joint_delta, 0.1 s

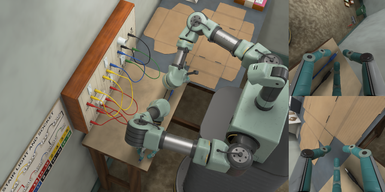R joints 89 24 -124 111 124 -131 49, 412 -277 48, 0 -71 -70, -1 70 -71, 36, tips 0 -26 147, 22 13 146, -22 13 146. L joints 93 11 -130 106 126 -119 47, 410 217 43, 0 72 -70, -1 70 72, 36, tips 0 26 146, 22 -13 147, -22 -13 146. Torso joints 364. Base. Camera 155 766 1660, 20 -45 -87, -91 -41 0

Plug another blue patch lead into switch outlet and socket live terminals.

Rt500500500 L495515511500489506489491t500496500i495503500m504502500 B500500500
